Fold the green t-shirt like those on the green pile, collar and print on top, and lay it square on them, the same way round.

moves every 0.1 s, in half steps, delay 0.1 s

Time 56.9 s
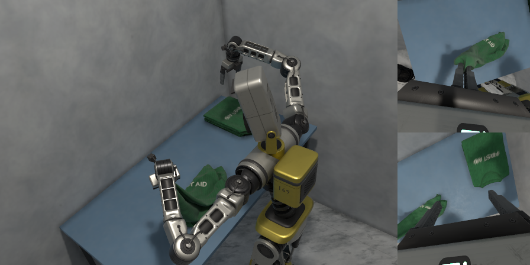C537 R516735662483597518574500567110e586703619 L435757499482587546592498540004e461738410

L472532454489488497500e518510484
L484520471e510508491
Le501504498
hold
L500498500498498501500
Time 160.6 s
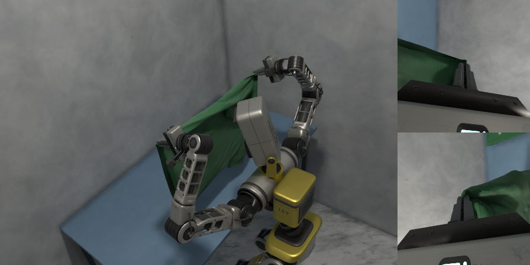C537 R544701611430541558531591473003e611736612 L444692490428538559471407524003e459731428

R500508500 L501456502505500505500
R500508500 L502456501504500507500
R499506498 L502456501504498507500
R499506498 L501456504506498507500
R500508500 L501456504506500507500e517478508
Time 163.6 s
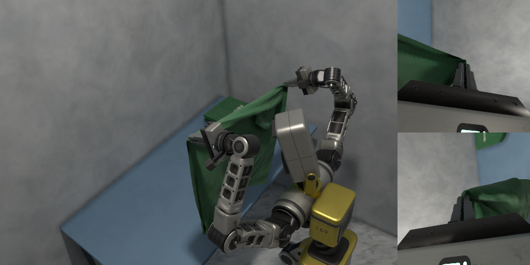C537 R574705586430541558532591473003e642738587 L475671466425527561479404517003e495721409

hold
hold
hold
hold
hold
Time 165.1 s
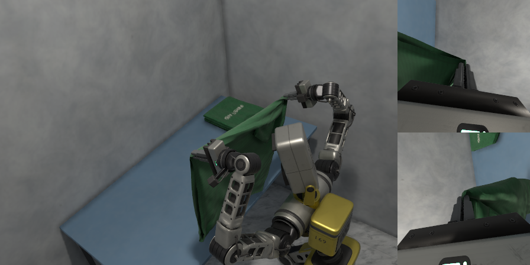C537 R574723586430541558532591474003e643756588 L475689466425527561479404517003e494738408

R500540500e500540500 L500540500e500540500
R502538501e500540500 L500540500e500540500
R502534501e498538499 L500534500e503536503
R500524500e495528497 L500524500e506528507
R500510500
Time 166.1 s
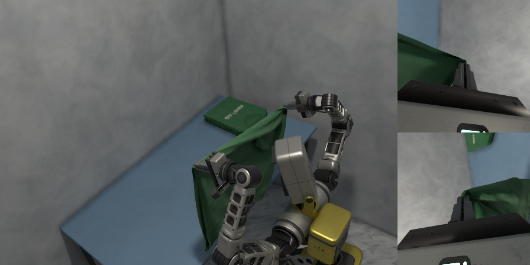C537 R574735586430541558531591473003e642768587 L475701466425527561479404517003e495751409

hold
hold
R500524500 L498524499500500500500
R500548500 L498548499499500498500
R498556501 L498556501
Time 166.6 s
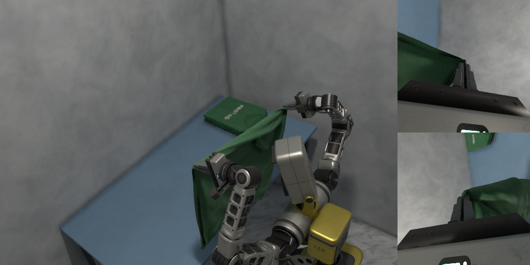C537 R574737586430541558532591474003e643770588 L475703466425527561479404517003e494752408

R501554502 L501554502498500499500
R501554502 L498556501497500497500
R500554500 L498556501
R500554500 L498556501498502499500
R500554500 L498554501498502499500e484538488
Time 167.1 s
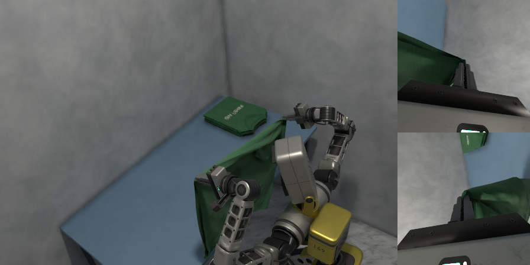C537 R573750586430541558531591474003e648780589 L475717467426529561477404518003e490762402

R501554502 L498554501
R501552502 L498552501499500496500
R500532500 L499532498
hold
hold
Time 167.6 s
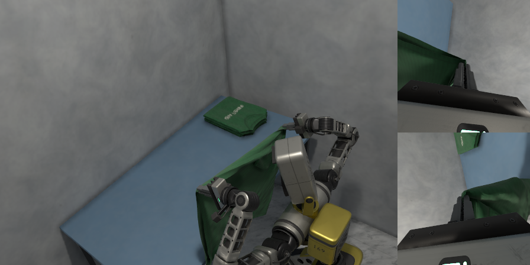C537 R573765586430541558531591474003e653790589 L474731467427532561475405520003e487771399

hold
hold
hold
hold
hold
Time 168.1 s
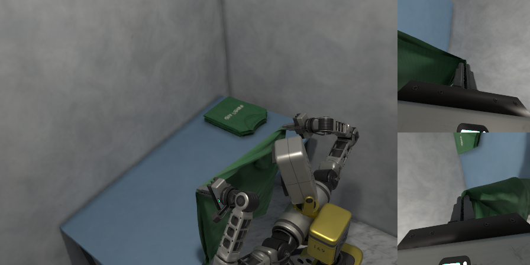C537 R573765586430541558532591473003e653790589 L474731467427532561475405520003e487771399

hold
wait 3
R502506501 L499520498498498501500
R502514501 L499540498498498499500
R501516502 L499546498497500497500
R501514502 L499546498
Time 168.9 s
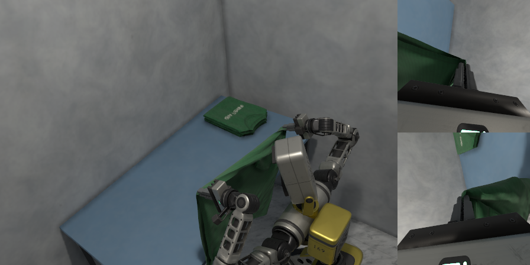C537 R573766586430541558531591474003e653792588 L474736467427533560475405521003e487773397

R501514502 L497546497497500497500
R502514501 L497544497497500497500
R502510499 L499528498
hold
hold
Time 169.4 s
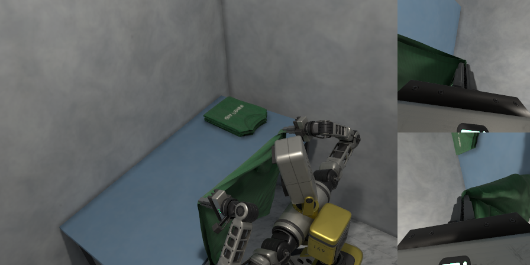C537 R574770586430541558532591474003e655795588 L474747466428536560472407523003e487781394

hold
hold
B502500500
B510500500
B523500500
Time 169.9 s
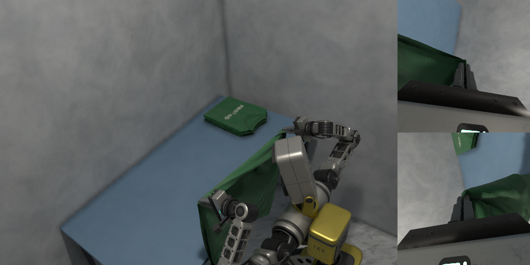C537 R573770586430541558531591474003e655795588 L474747466428536560472407523003e486781394

B538500500
B549500499
B556500499
R499500502 B557500500
B554500500
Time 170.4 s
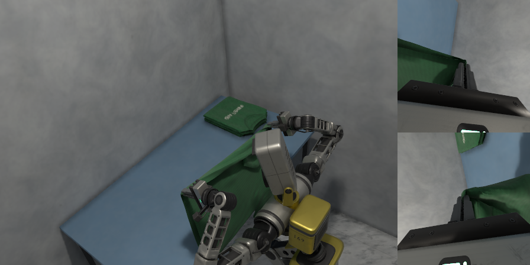C537 R555770602430541558531591473003e639795601 L455747482428536560472407523003e470781407

B545500500
B533500499
R504498499502500501500 B518500500
hold
R503498497
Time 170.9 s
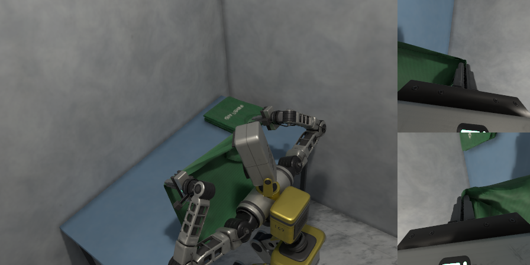C537 R540770614430541558532591474003e622795615 L440747494428536560472407523003e453781421

hold
hold
hold
hold
R500500500 L500500500
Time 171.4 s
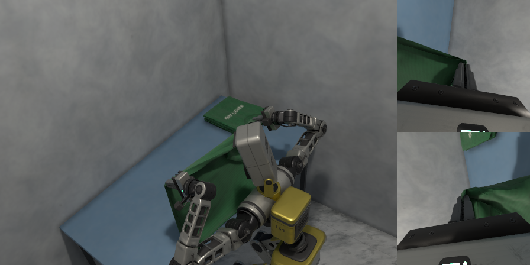C537 R541770613430541558531591474003e622795614 L441747493428536560472407523003e453781421

hold
hold
R491512507499500498500 L488514510498500499500
R484524515496500495500 L476528519497500497500
R480528518494500493500 L471534523496500495500
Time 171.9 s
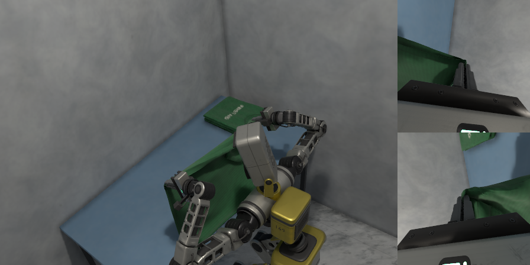C537 R539771614430542558532591474003e622795615 L439749495429537559472407524003e453781421

R482526518494500493500 L473534522497500497500
R482528518496500495500 L473534522497500497500
R482528518496500495500 L473534522497500497500
R482528516494500493500 L473534522496500495500
R482526516494502493500 L473534522496500495500
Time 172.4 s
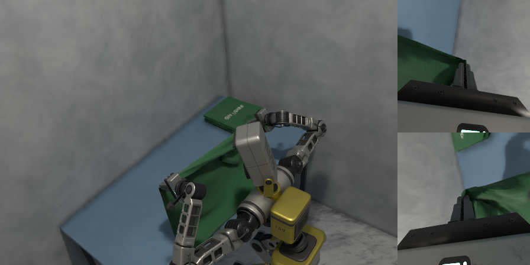C537 R534779619433549555538587469003e622796615 L432758501431542558468409527003e452785421

R480528516496502493500 L473532522497500497500
R480526516496500495500 L473532522497500497500
R482526518495500495500 L473534522496498495500
R484528517494500493500 L471534523495498495500
R482528516494500493500 L472532525495500497500
